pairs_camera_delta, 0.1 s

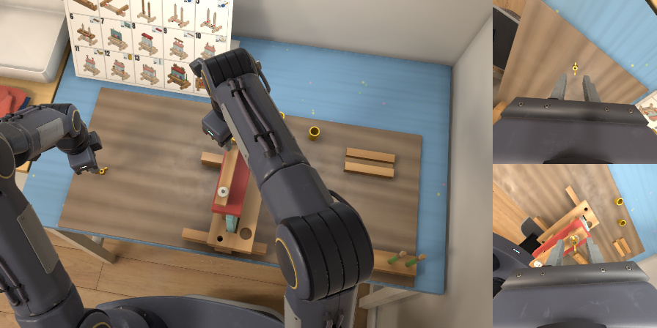R -21 -55 939, 2 35 94, 69 -69 25, 42. L -365 -6 1154, 1 35 94, -35 -88 33, 30. Base. Camera 1166, -1 -35 -94

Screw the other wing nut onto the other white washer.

R: position x=+0 y=-1 z=-3 rotation rx=+0.0 ry=+0.0 rz=-0.1 | L: position x=+0 y=+1 z=+3 rotation rx=+0.0 ry=-0.2 rz=-0.5 | base forward=+0 left=+0 turn_left=+0.0
